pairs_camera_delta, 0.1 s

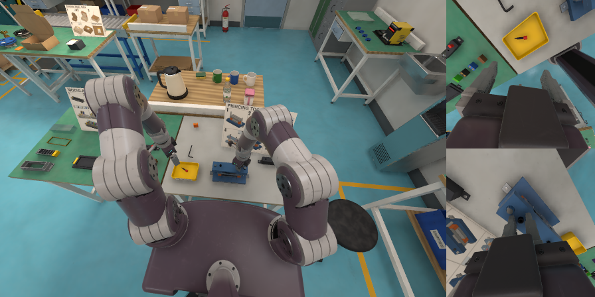R 93 102 872, 0 54 84, -64 64 -41, 23. L -262 39 798, 0 54 84, 64 65 -42, 94. Base. Camera 913, 0 -54 -84

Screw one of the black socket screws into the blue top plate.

R: position x=+0 y=+0 z=+0 rotation rx=-0.1 ry=-0.1 rz=-0.1 grip=+5 | L: position x=+0 y=+0 z=+0 rotation rx=-0.1 ry=+0.0 rz=-0.1 | base forward=+0 left=+0 turn_left=+0.0
